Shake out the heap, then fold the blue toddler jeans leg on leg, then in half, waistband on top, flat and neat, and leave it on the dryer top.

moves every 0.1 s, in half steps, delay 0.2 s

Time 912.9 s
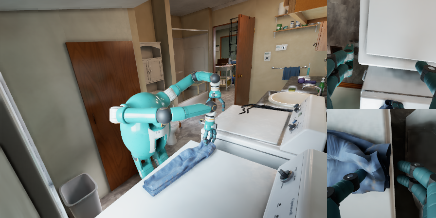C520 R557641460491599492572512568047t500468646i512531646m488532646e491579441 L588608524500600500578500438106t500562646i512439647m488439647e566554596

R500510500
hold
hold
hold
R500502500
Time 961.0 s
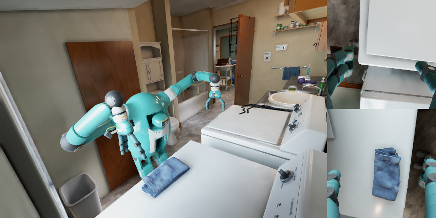C520 R455594384516598486427521565126t500425646i512575648m488575647e386580398 L588608524500600500578500438106t500562646i512439647m488439647e566554596

Rm500500499
Rm500499500
Ri500499500
Rt500501500i500499500
hold
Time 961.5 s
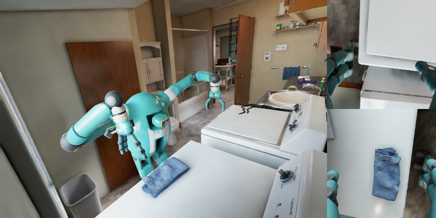C520 R455594384516598486427521565126t500424646i512575646m488574647e386580398 L588608524500600500578500438106t500562646i512439647m488439647e566554596

hold
hold
hold
hold
hold
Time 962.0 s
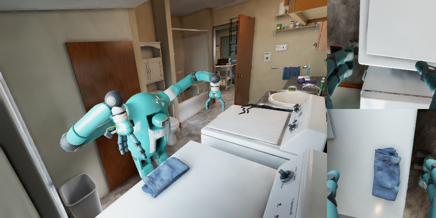C520 R455593384516598486427521565126t500425646i512574647m488574647e386580398 L588608524500600500578500438106t500562646i512439647m488439647e566554596

done
